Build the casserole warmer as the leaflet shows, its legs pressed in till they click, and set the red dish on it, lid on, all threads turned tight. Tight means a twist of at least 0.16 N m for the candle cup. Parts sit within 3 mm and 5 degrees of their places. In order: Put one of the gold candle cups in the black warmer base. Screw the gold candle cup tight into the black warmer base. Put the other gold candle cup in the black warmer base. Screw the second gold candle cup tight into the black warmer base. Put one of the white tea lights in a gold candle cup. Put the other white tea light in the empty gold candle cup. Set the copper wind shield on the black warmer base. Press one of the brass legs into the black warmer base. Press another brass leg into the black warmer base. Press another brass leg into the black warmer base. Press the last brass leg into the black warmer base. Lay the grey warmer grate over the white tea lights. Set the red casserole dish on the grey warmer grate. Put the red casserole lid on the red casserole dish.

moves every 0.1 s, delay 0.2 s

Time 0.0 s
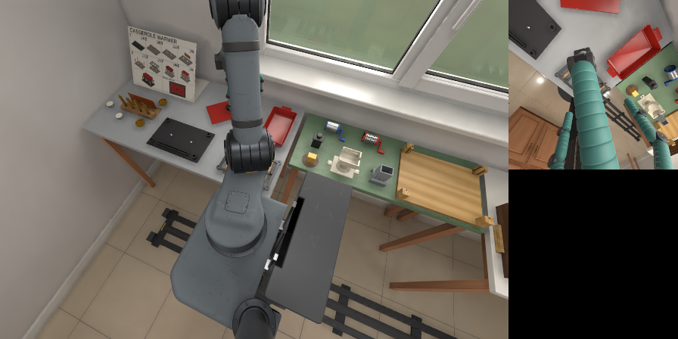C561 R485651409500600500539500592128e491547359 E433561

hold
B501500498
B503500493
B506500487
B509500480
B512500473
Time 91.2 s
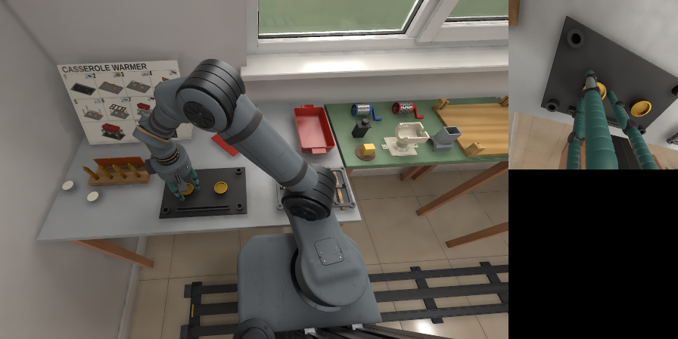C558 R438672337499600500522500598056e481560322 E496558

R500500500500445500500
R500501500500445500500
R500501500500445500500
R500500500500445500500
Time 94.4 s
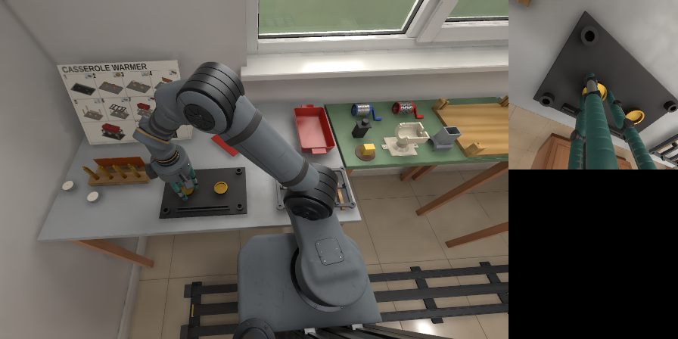C558 R438674337500600500532500595045e481561322 E496558

R500498500500554500500
R500498500500555500500
R500498500500555500500
R500498500500555500500
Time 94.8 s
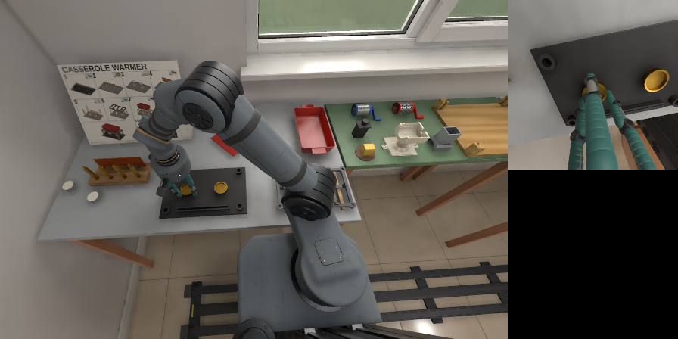C558 R438674337500600500592500540045e480561322 E496558

R500498500500555500500
R500498500500555500500
R500497500499555500500
R500497500499555500500
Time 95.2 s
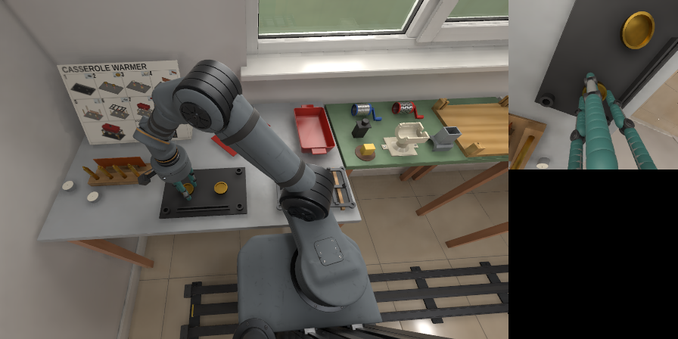C558 R438674337500600500591500458045e480560321 E496558

R500497500500555500500
R500497500500554500500
R500497500499549500500
R500497500499541500510
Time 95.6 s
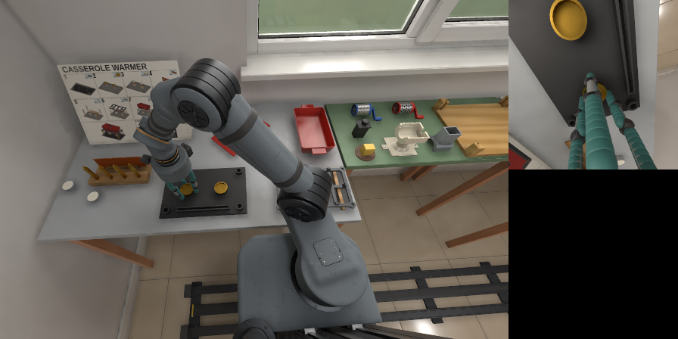C558 R438674337500600500530500405045e479559321 E496558

R500497500500526500500
R500498500500511500500
R501501499499503499500
hold
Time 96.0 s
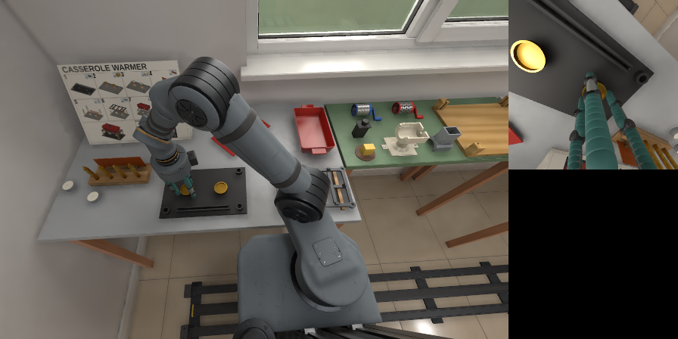C558 R438673337499600501479501402055e479559321 E496558

hold
R501500499500500500500
hold
hold
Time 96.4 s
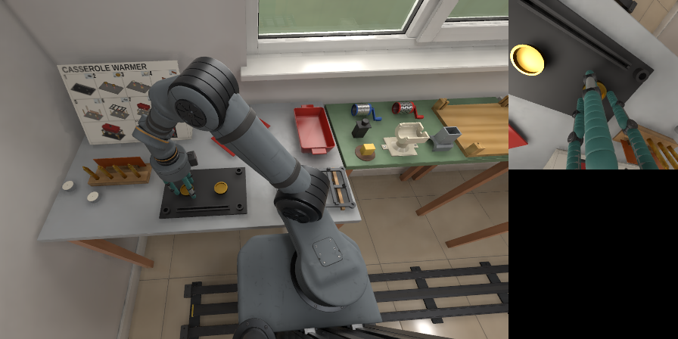C558 R438673337500600500478500403056e479559321 E496558

hold
R500500500500484500500
R500500500500466500500
R500499500500455500500
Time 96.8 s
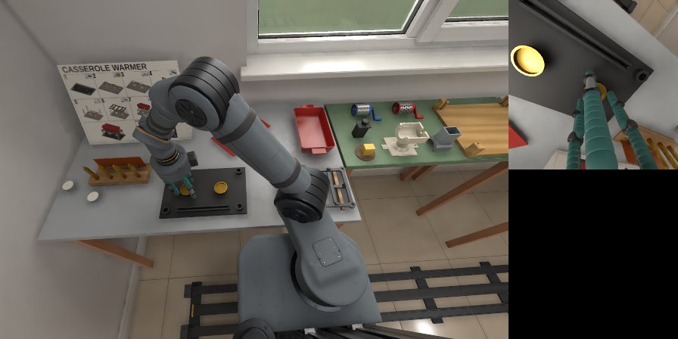C558 R438673337500600500481500402056e479559321 E496558

R500498500500449500500
R500498500500445500500
R499498500500445500500
R499499500500445500500
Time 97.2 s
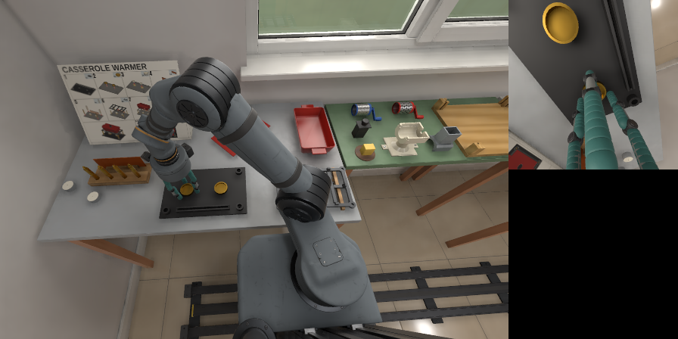C558 R438672337500600500559500419056e479559321 E496558

R500500500499445500500
R501500500499445500500
R500500501500445501500
R499500500500445501500
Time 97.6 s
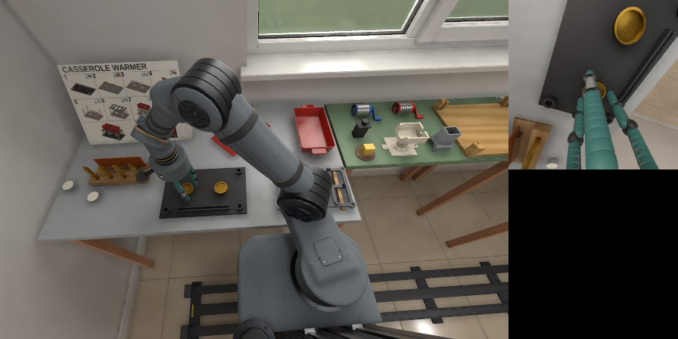C558 R438672337501600500599499490056e480559321 E496558

R500500500500445500500
R500500500500446500500
R500500500500446500500
R500500500500445500500
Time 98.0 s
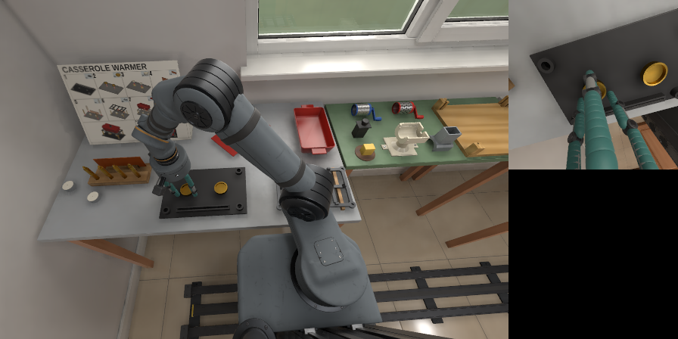C558 R438672337500600500574500567056e481560321 E496558

R500500500500445500500
R500500500500446500500
R500500500500445500500
R500500500500445500500
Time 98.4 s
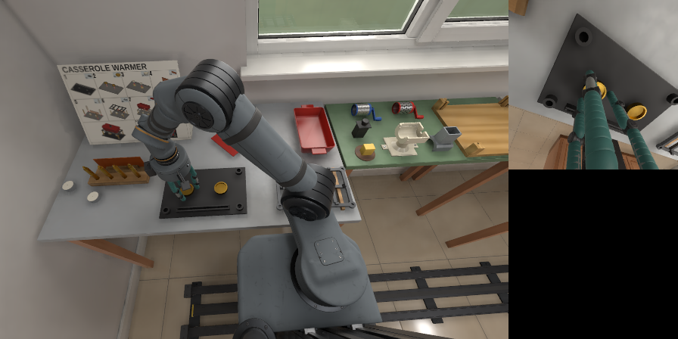C558 R438672337500600500500500600056e481560321 E496558

R500500500500445500500
R500500500500445500500
R500500500500446500500
R500500500500445500500
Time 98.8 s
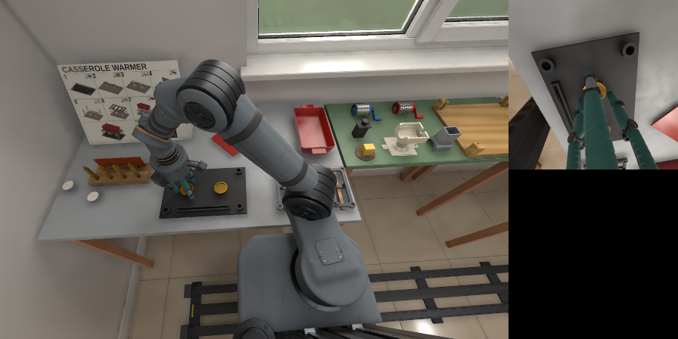C558 R438672337499600500432500574056e481560322 E496558

R500500500500445500500
R500501500500445500500
R500502500500446500500
R500502500501451500500
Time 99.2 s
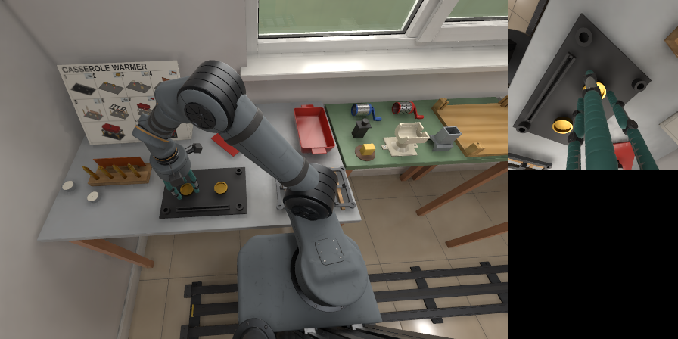C558 R438672337500600500400500499056e482561322 E496558

R500502500501459500482
R501501500500474500500
R500500501500489500500
R500500500500497500500
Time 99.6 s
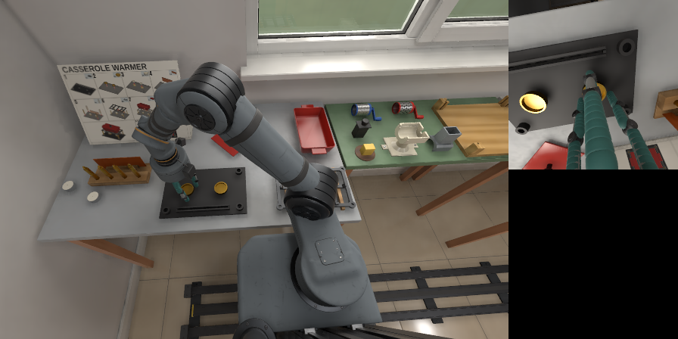C558 R438673337500600500425500434050e481561322 E496558

hold
hold
R500500500
hold
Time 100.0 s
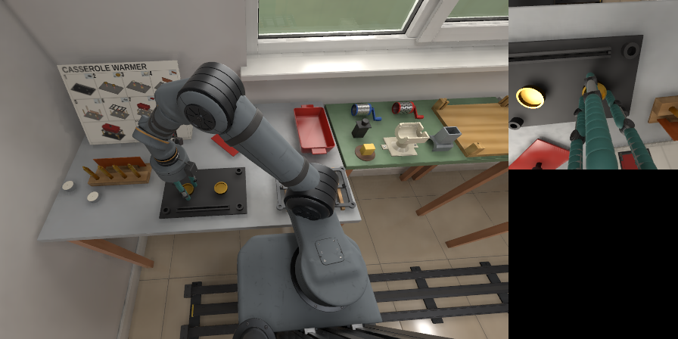C558 R438673337500600500427500432046e481561322 E496558

hold
R500500500500517500500
R500500500500534500500
R500500500500545500500
R500499500500551500500e503501500
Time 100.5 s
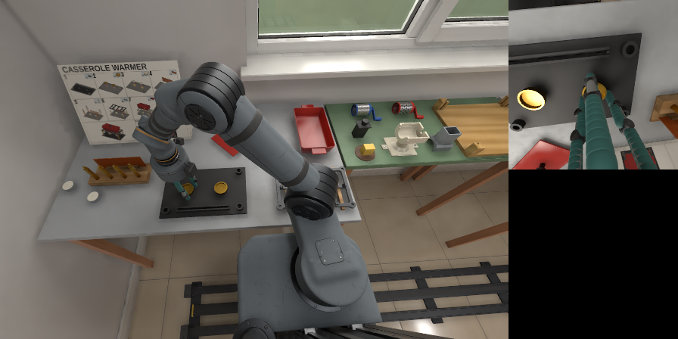C558 R438673337500600500420500440046e481561322 E496558

R500499500500554500500
R500499500500555500500
R500499500500555500500
R500499500500555500500
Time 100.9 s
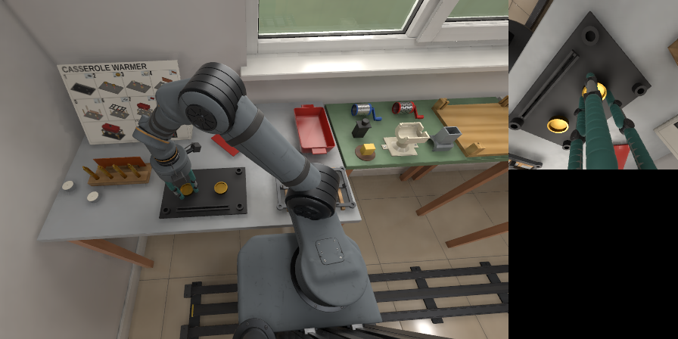C558 R438673337500600500402500521045e482561322 E496558

R500499500500555500500
R500499500500555500500
R500499500500555500500
R500499500500555500500
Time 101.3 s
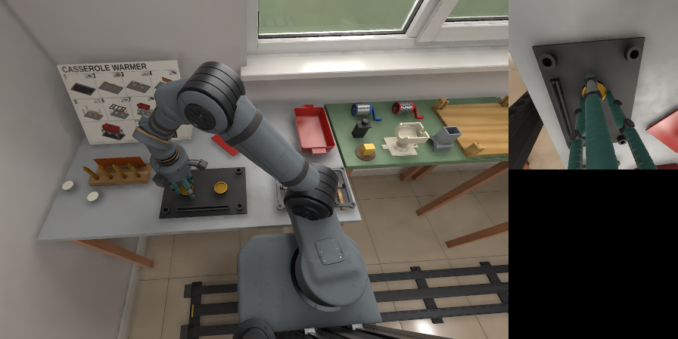C558 R438673337500600500450500587045e481561322 E496558

R500499500500555500500
R500499500500555500500
R500499500500555500500
R500499500500555500500
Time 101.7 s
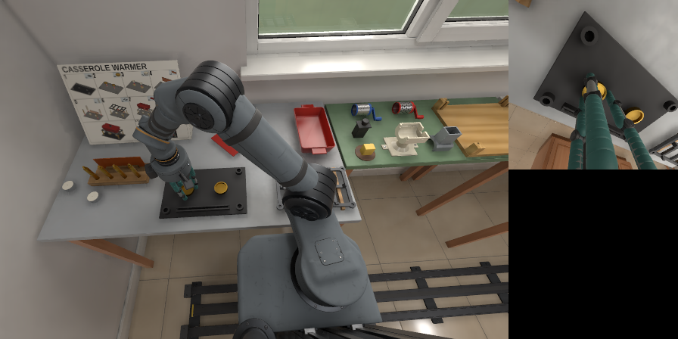C558 R438673337500600500521500598045e481561322 E496558

R500499500499555500500
R500499500499555500500
R500499500499554500500
R500499500499555500500
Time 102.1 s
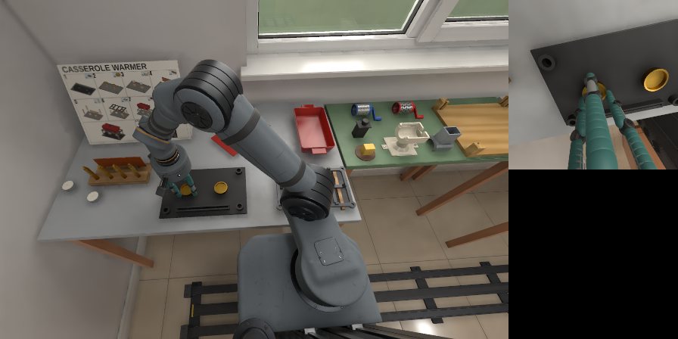C558 R438673337500600500592500540045e480560322 E496558

R500498500499555500500
R500498500499555500500e502500501
R500498500499555500500
R500498500500555500500
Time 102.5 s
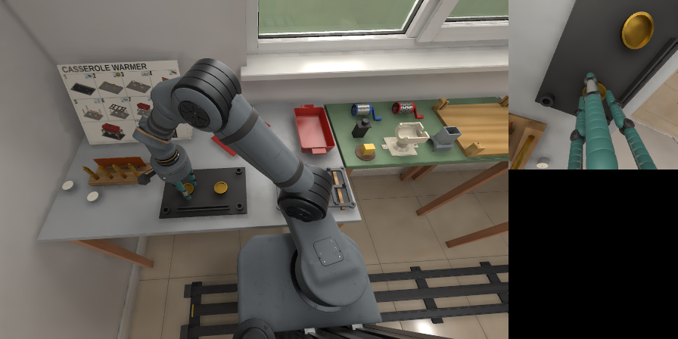C558 R439673337500600500591500458045e480560321 E496558

R500498500500555500500
R500498500499554500500
R500498500500549500500
R499498500500541500510
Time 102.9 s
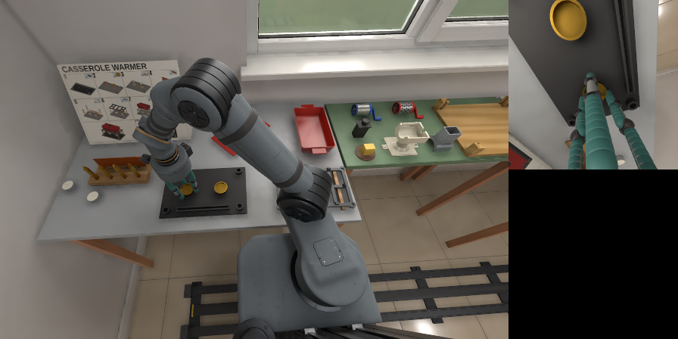C558 R439673337500600500539500408045e480559321 E496558

R499498500499526500500
R500499500500511500500
R501501499500503500500
hold
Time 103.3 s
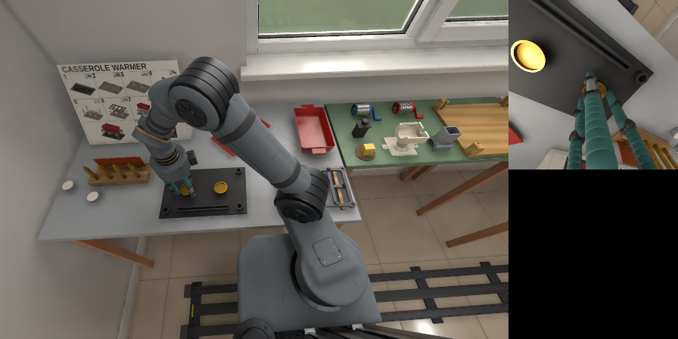C558 R438672337500600500479500402056e479559321 E496558

hold
R501500500500483499500
R501500500500465499500
R500499500500453500500
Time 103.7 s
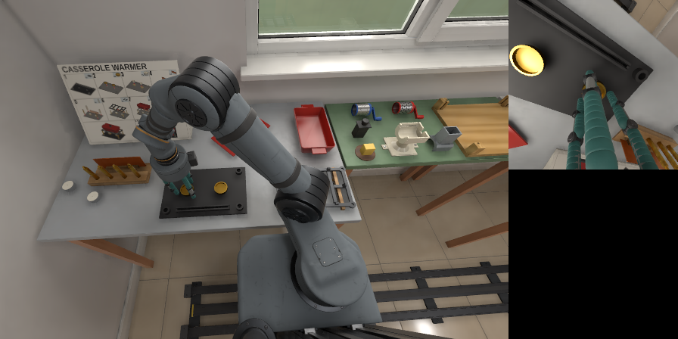C558 R438673337500600500477500403056e479559321 E496558

R500498500500446500500
R500498500500443500500
R500498500499443500500
R501499500499443500500
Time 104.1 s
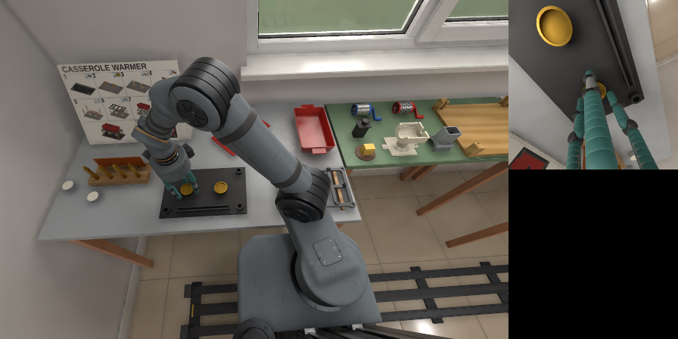C558 R438672337501600500543500410056e479559321 E496558

R501500500499443500500
R500500500500444501500
R499499500500443501500
R500499500500443500500
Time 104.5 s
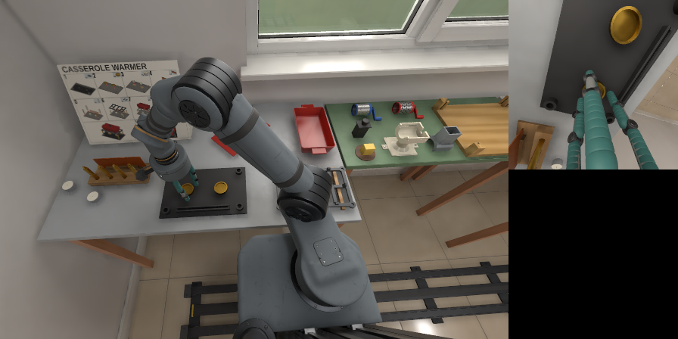C558 R439672337501600500597499475056e480559321 E496558

R500500500499443500500
R500501500499443500500
R500500500500443500500
R500500500500443500500
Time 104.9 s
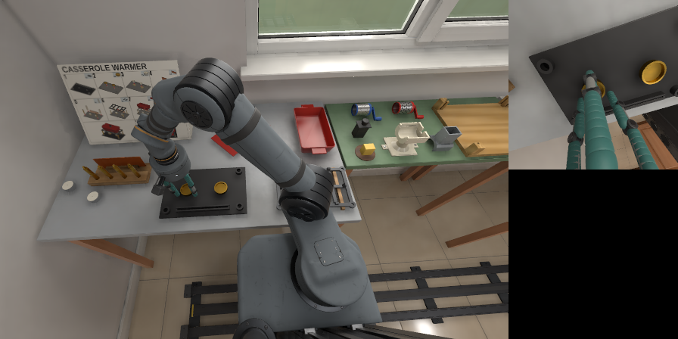C558 R439672337500600500581500558056e481559321 E496558

R500500500500443500500
R500500500500443500500
R500500500500443500500
R500500500499443500500
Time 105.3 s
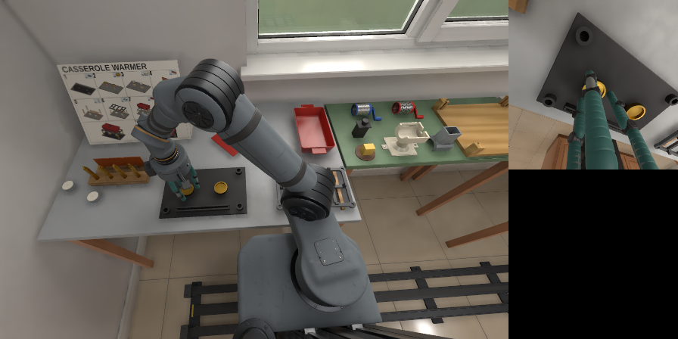C558 R438672337500600500508500600056e481560321 E496558

R500500500499443500500
R500501500500443500500
R500502500500444500500
R500502500500449500500
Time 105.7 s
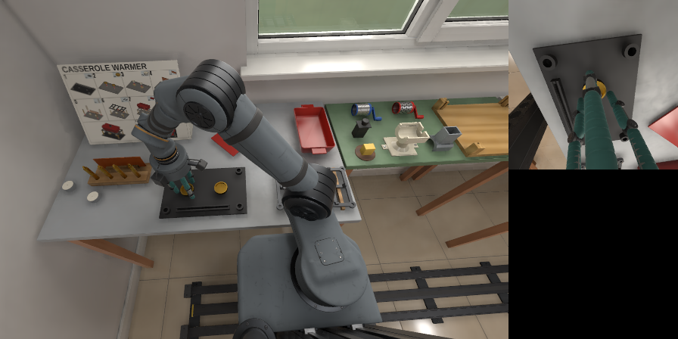C558 R439672337500600500421500562056e481560322 E496558

R500502500500457500482
R500501500500473500500
R500500500500489500500
R500500500500497500500
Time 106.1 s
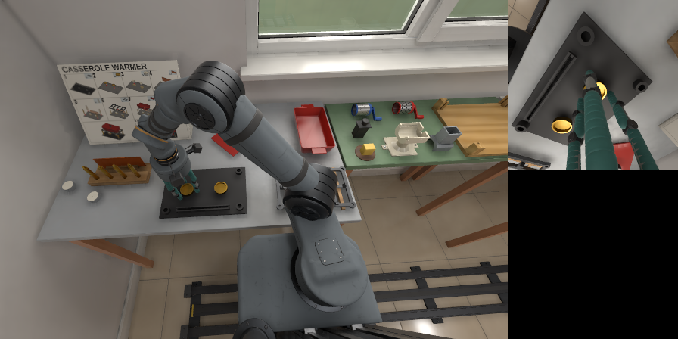C558 R438673337500600500400500495052e481561322 E496558

hold
hold
R501500500500515500500
R501501500500531500500
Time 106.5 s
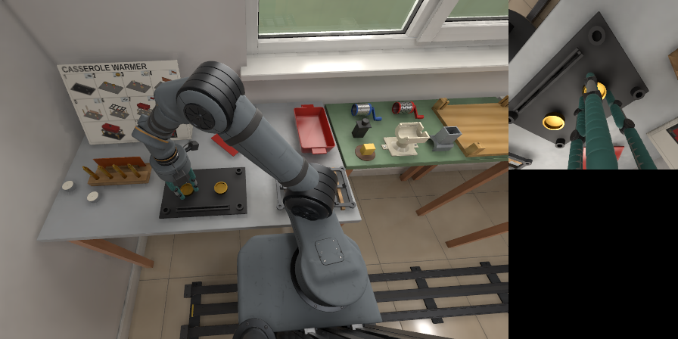C558 R438673337500600500401500490046e481561322 E496558

R501501500500540500500
R501501500500546500500
R501501499500549500500e502501500
R501501500500549500500
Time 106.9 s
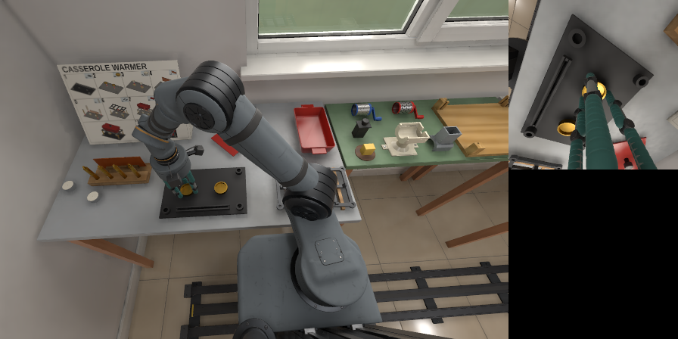C558 R438673337500600500404500528046e481561322 E496558

R501501500500549500500
R501501500500549500500
R501501500500549500500
R501501500500549499500
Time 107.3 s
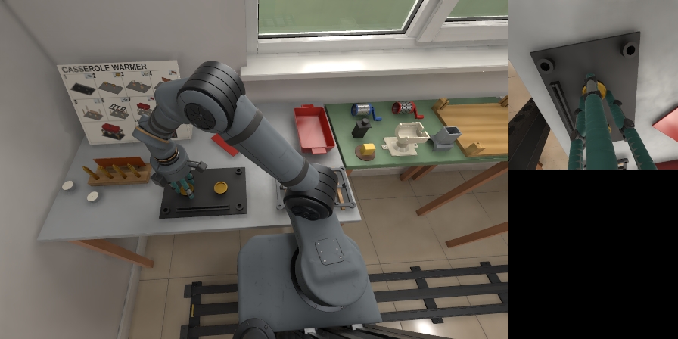C558 R438673337500600500449500586046e481561322 E496558

R501501500500544499500
R501501500500538499500
R501501500500533499500
R501501500500529499500
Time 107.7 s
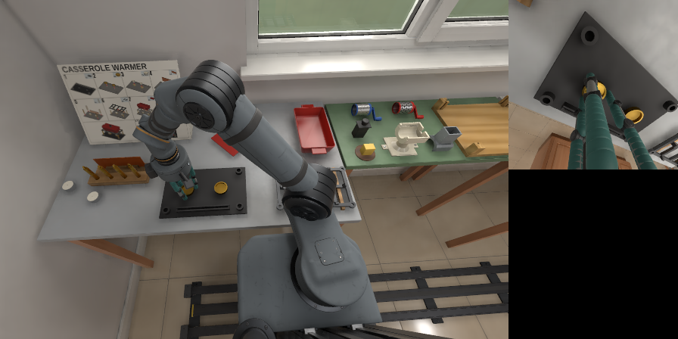C558 R438673337500600500518500598046e481560322 E496558

R501501500500527499500
R501501500500527499500
R501500500500527499500
R501500500500528499500
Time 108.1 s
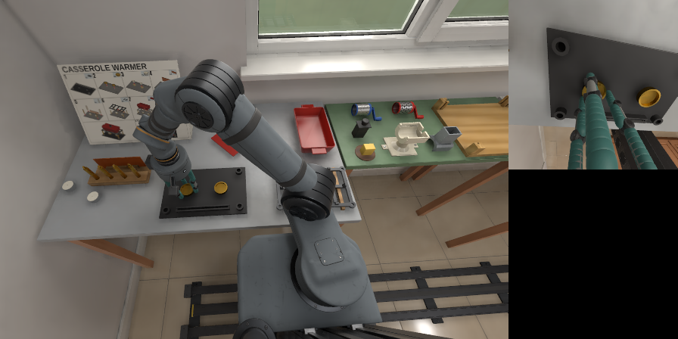C558 R438673337499600500564500576046e481560322 E496558

R501500500500528499500
R500500500500493500500
hold
hold
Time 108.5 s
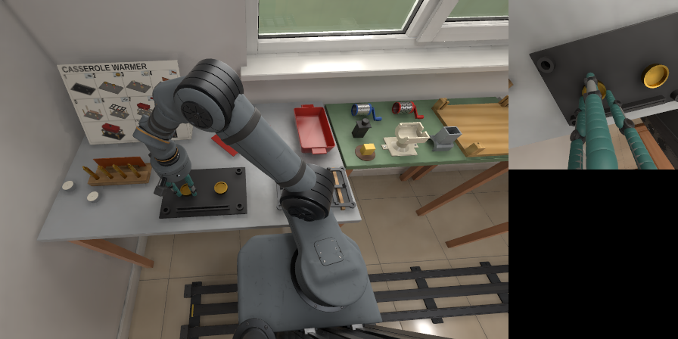C558 R438673337499600500587500549046e481560322 E496558

hold
hold
R500500500500502500500
R500500500500506500500
R500500500500509500500
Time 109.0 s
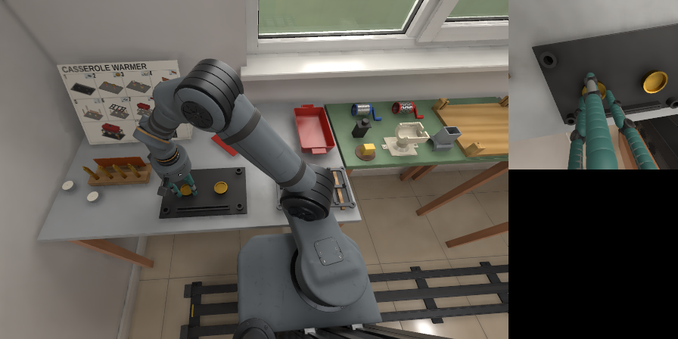C558 R438673337499600500579500561046e481560322 E496558

R500500500500509500500
hold
R500500500500502500500
hold
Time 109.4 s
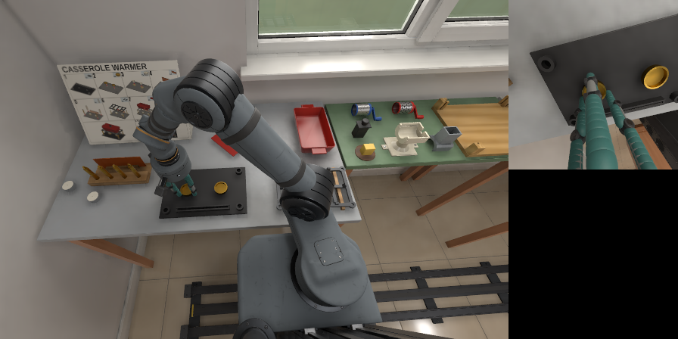C558 R438673337499600500585500553046e481560321 E496558

hold
R500499500500501500510
hold
hold
hold
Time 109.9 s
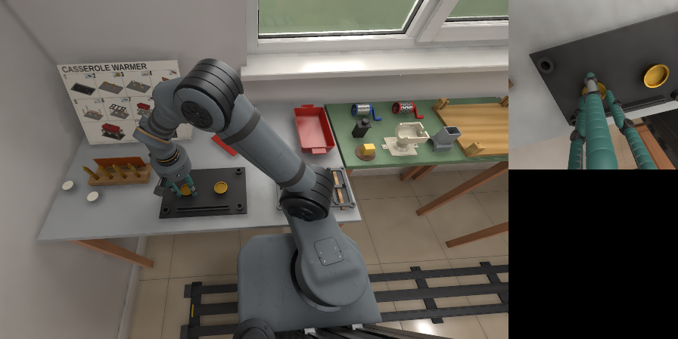C558 R438673337499600500585500552047e481560321 E496558

hold
hold
hold
R500493500
R500483500
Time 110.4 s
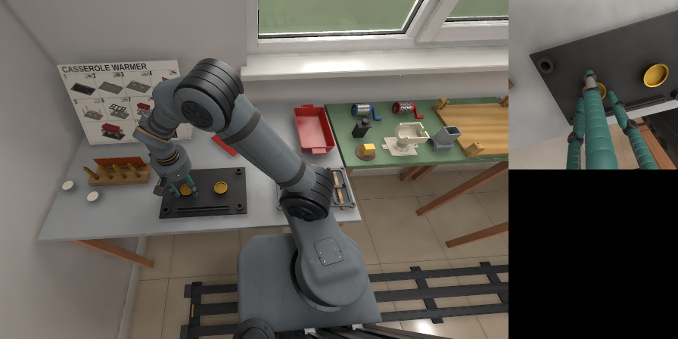C558 R438673337499600500586500552056e481560321 E496558

R500470500
R500460500
R500459500
R500465500
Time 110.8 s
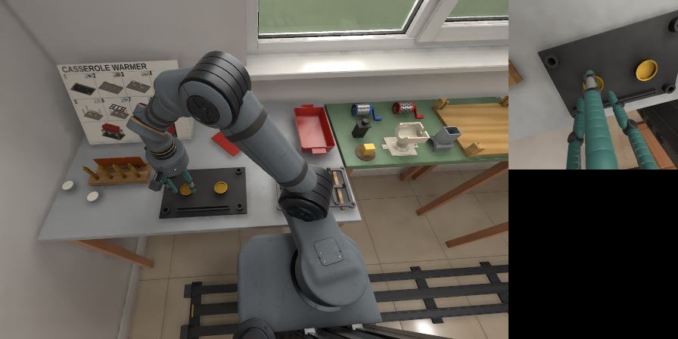C558 R438660337499600501586501552056e486554319 E496558

R500476500
R500485500
R500493500
hold
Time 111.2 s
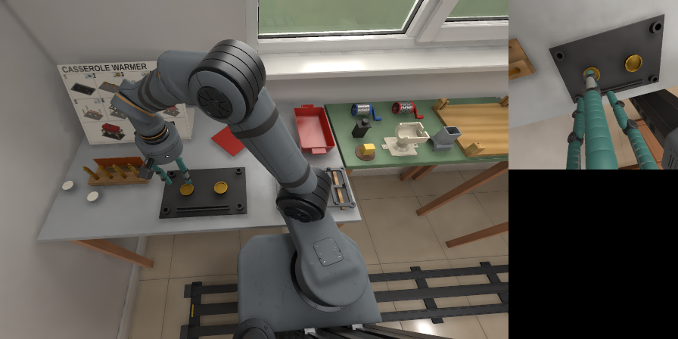C558 R438649337499600500586501552056e489551318 E496558

hold
hold
hold
B500503500
B500511500
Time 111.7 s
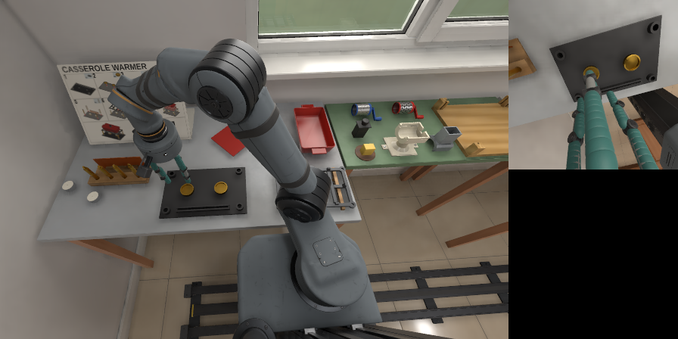C558 R438648337499600500586500552056e489550317 E496558

B500522500
R498501499 B500534500
B500544500
B500552500
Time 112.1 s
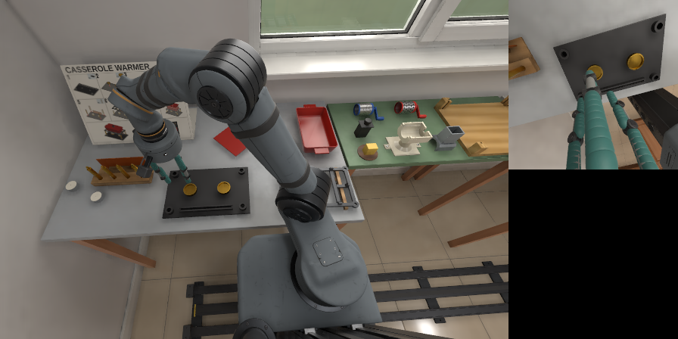C558 R438648337499600500586501552056e489550317 E496558

B501558499
B501563499
B500565500
B500564500
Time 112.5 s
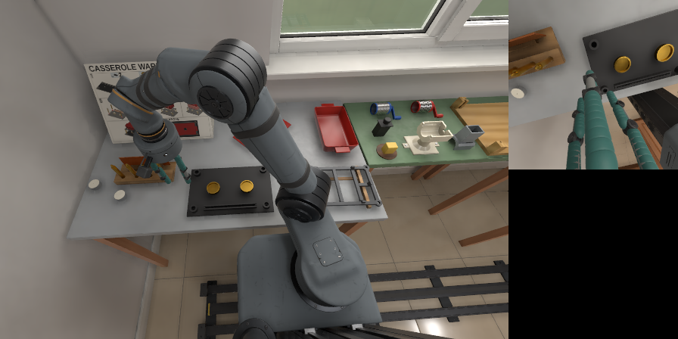C558 R438648337499600500586500552056e489550317 E496558

B500561500
B501557499
B501550499
R501500501 B500542500
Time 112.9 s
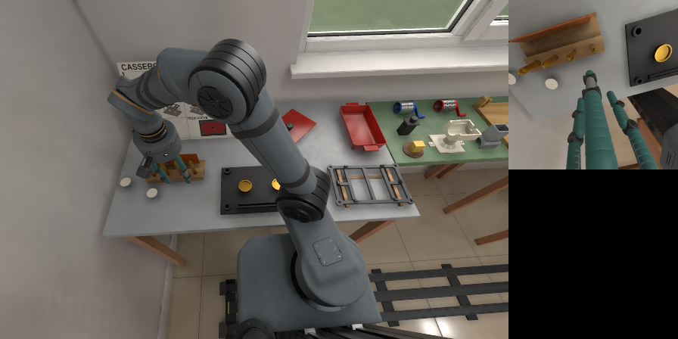C558 R438648337500600500586500552056e490550317 E496558

B500532500
B500520500
B500509500
hold
